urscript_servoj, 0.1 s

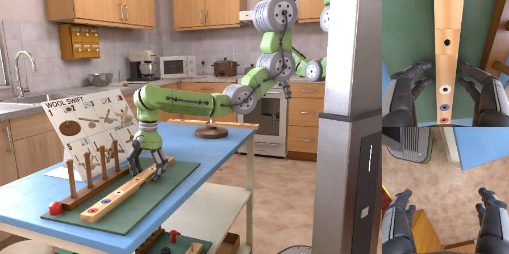R joints 11 -25 84 60 108 164 82, 454 -263 979, 1 3 -100, 97 23 2, 126, tips 18 -74 147, 18 74 147, -18 74 147, -18 -74 147. L joints 71 -3 44 60 143 119 -78, 242 623 826, 8 6 -99, 83 54 10, 54, tips 18 35 147, 18 -35 147, -18 -35 146, -18 35 147. Torso joints 740. Base. Camera -664 1077 1209, 80 -56 -22, -58 -81 -3
servoj([0.1970, -0.4361, 1.4587, 1.0459, 1.8841, 2.8579, 1.4322]) # right
rq_move(0) # right
set_thumb([0.018, -0.074, 0.147]) # right
set_index([0.018, 0.074, 0.147]) # right
set_middle([-0.018, 0.074, 0.147]) # right
set_ring([-0.018, -0.074, 0.147]) # right
servoj([1.2434, -0.0556, 0.7664, 1.0536, 2.5008, 2.0754, -1.3599]) # left
rq_move(147) # left
set_thumb([0.018, 0.035, 0.147]) # left
set_index([0.018, -0.035, 0.147]) # left
set_middle([-0.018, -0.035, 0.146]) # left
set_ring([-0.018, 0.035, 0.147]) # left
set_torso([0.740])
set_base([0.000, 0.000, 0.0000])

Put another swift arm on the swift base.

servoj([0.1962, -0.4347, 1.4582, 1.0447, 1.8836, 2.8580, 1.4328]) # right
servoj([1.2429, -0.0562, 0.7629, 1.0555, 2.5046, 2.0676, -1.3550]) # left
rq_move(149) # left
set_thumb([0.018, 0.033, 0.147]) # left
set_index([0.018, -0.033, 0.147]) # left
set_middle([-0.018, -0.034, 0.147]) # left
set_ring([-0.018, 0.034, 0.147]) # left
set_base([0.000, 0.000, -0.0002])
